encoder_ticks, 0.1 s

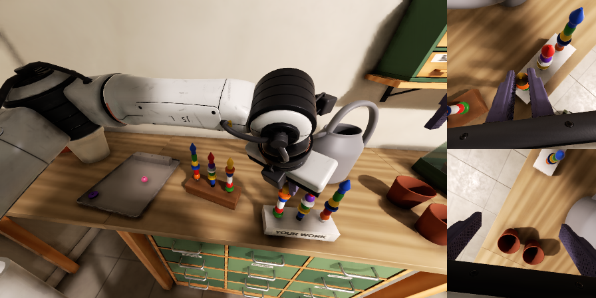R joints 155 55 -126 85 -58 114 -85, 392 -387 327, 0 0 -100, 94 34 0, 128. L joints 107 8 -85 107 -99 77 62, 415 -119 169, 39 -32 -86, -65 -76 0, 19. Torso joints 311. Base. Head 6 35. Camera 157 9 447, 81 9 -57, 10 -99 0
3813,2674,620,3012,1387,3345,1085,128,3260,2137,1079,3260,923,2925,2754,19,311,0,0,2048,2116,2446

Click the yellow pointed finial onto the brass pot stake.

3814,2674,620,3011,1388,3346,1085,128,3268,2135,1090,3250,939,2934,2745,0,311,0,0,2048,2116,2446
